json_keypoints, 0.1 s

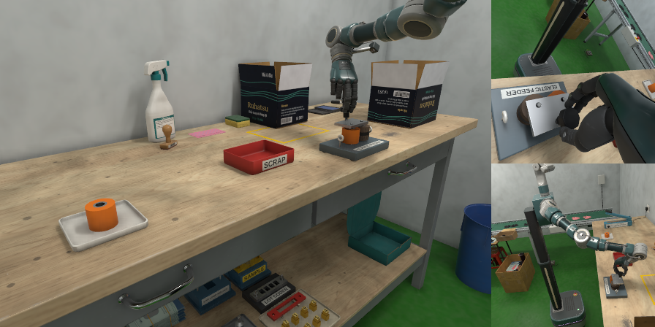R 435 -517 132, -1 0 -100, -56 83 0, 28, tips 15 25 124, 25 67 126, 6 68 126, -10 42 56, -22 42 51. Base. Camera 47 443 317, 60 -72 -35, -77 -63 -2
{"arm": {"points": [436.0, -517.4, 251.7, 448.6, -537.1, 131.6, 422.0, -497.3, 131.8], "thumb": [15.1, 25.0, 124.4], "index": [24.5, 67.4, 125.5], "middle": [6.2, 68.4, 125.9], "ring": [-9.8, 42.5, 55.9], "little": [-22.2, 42.0, 50.6]}, "base": [0.0, 0.0, 0.000]}

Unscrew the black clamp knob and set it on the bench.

{"arm": {"points": [444.6, -514.8, 266.3, 452.6, -528.4, 146.2, 437.0, -499.3, 146.4], "thumb": [15.2, 41.6, 119.9], "index": [23.1, 59.1, 123.5], "middle": [5.9, 59.3, 122.6], "ring": [-9.9, 42.3, 56.1], "little": [-21.7, 41.6, 50.9]}}
